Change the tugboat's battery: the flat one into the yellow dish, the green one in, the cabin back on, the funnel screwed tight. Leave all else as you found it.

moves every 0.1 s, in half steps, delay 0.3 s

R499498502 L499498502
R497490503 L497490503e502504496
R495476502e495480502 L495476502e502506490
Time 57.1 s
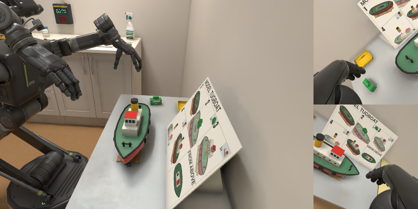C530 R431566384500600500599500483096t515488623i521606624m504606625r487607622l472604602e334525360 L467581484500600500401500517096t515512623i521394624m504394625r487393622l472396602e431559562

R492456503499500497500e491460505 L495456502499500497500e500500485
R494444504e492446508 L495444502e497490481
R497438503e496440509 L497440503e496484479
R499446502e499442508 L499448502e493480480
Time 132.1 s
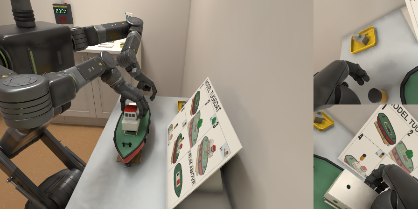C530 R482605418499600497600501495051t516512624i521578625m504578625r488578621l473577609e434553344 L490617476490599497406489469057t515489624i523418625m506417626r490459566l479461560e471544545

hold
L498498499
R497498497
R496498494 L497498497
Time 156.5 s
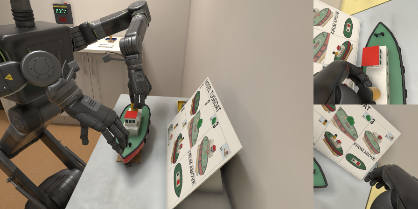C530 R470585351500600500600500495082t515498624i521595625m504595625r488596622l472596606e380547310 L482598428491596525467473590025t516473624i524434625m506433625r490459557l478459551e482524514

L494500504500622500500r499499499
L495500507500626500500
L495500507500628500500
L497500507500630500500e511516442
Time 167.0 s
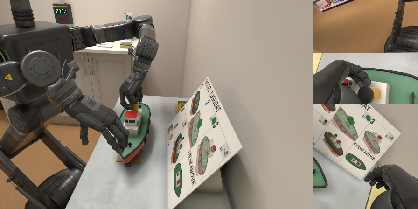C530 R470585351500600500600500495082t515498624i521595625m504595625r488596622l472596606e380547310 L482598428518596520563473573037t515479624i524427626m507427626r490460563l478460557e485534510

L503498503498394499500l501500501
L501498503500392500500e485452489
L501498503500392500500l500501501
L503498503500390500500
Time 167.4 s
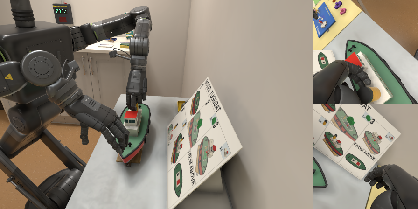C530 R470585351500600500600500495082t515498624i521595625m504595625r488596622l472596606e380547310 L482598428499596526493474596036t515479624i524427626m507427626r490460565l479460559e482523514

L502498505498388499500
L500498504500382500500
L500496504500378500500e495472439
L500498504500374500500
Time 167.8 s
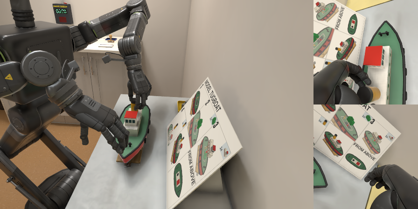C530 R470585351500600500600500495082t515498624i521595625m504595625r488596622l472596606e380547310 L482598428481596518430473566036t515479624i524427626m507427626r490460566l478461560e480516509

L500498506500372500500e493478432
L497498507500370500500
L495498507500374500500
L493498506502390501500e496496453
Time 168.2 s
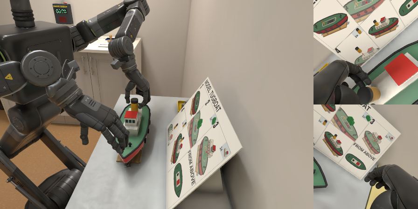C530 R470585351500600500600500495082t515498624i521595625m504595625r488596622l472596606e380547310 L482598428474596497404474491036t515479624i524427626m507427626r490460566l478461560e479512497

L496498505502412501500e495496461
L498498504500446500500
hold
L498498504500496500500
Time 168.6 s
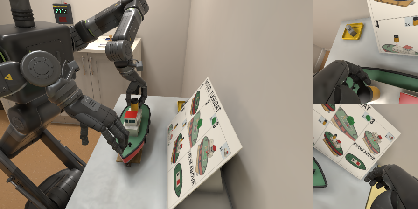C530 R470585351500600500600500495082t515498624i521595625m504595625r488596622l472596606e380547310 L482598428484597480440474424036t515479624i524427626m507427626r490460566l478461560e478510488

hold
hold
hold
hold
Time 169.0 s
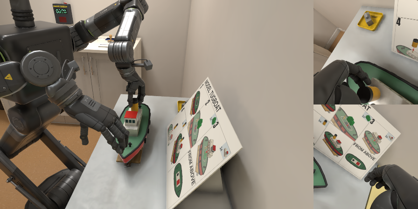C530 R470585351500600500600500495082t515498624i521595625m504595625r488596622l472596606e380547310 L482598428487597477454474415036t515479624i524427626m507427626r490460566l478461560e478510487

L497498501
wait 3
L500500504500502500500t500495500i500506500m500506500
L500500504500504500500
L500500504498504499500t500495500i500506500m500506500
L499498502498506499500t500496500i500501500m500501500
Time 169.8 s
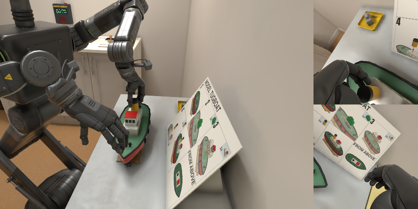C530 R470585351500600500600500495082t515498624i521595625m504595625r488596622l472596606e380547310 L482598428487597478453474416035t515478624i524428626m507429626r490460566l478461560e478510487

L499498502500510500500t500499500i499502500m500502499
L499498502500516500500t500492498i499505499m500505498r500500499l501500499
L500498500500532500500t501485496i499510498m499509497r500500497l501500497
L500498500500552500500t501481494i499511497m499511496
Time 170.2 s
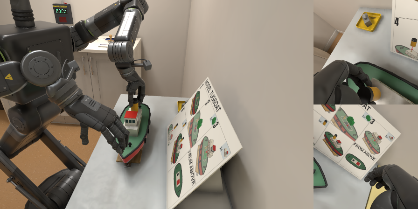C530 R470585351500600500600500495082t515498624i521595625m504595625r488596622l472596606e380547310 L482598428486597478449474418027t516474625i524432626m507432626r490460566l478461560e478511487

L501498498498582499500r500500497l501500497e502500531
L501498498498604499500t501481494i498512497m500512496r500500497l501499497
L501498498498616499500
L499500497499620502500r500500497l500500498e505516561
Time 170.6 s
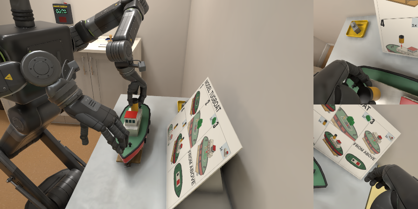C530 R470585351500600500600500495082t515498624i521595625m504595625r488596622l472596606e380547310 L482598428479597484424474440024t516473624i524434626m505433625r490460563l479461557e478511491

L499500497499620502500m500511496r500499497l500500498
L497500497499620502500
L494498498500618500500e505528556
L494498500500614500500t501480494i499510497r500499498l500499498
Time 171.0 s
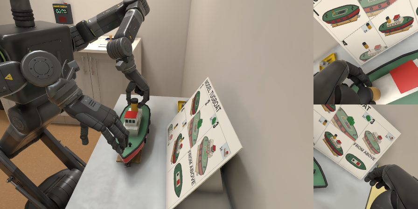C530 R470585351500600500600500495082t515498624i521595625m504595625r488596622l472596606e380547310 L482598428474596504405474514024t516473624i524434626m506434625r490460559l479461554e479514502

L494500500500612500500
L493500501499612502500e509540530
L493498501499610502500r500499499l500499499e513550521
L493498501499608502500e521578517
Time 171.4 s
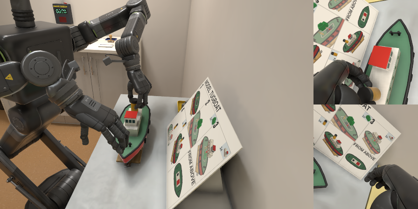C530 R470585351500600500600500495082t515498624i521595625m504595625r488596622l472596606e380547310 L482599428485597522443474578024t515473624i524435626m506434625r490458557l478460552e481520512

L494500504500612500500
L494500504500618500500
L494500504503620499500
L495500507502620501500
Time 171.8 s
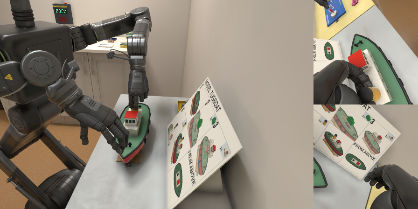C530 R470585351500600500600500495082t515498624i521595625m504595625r488596622l472596606e380546310 L482599428503597525512474596024t515473624i524434626m506434626r490458556l478459551e484533515

L497500507502622501500
L497500507500624500500e511516448
L497500507501622498500e509508443
L500498506501620498500e505498446
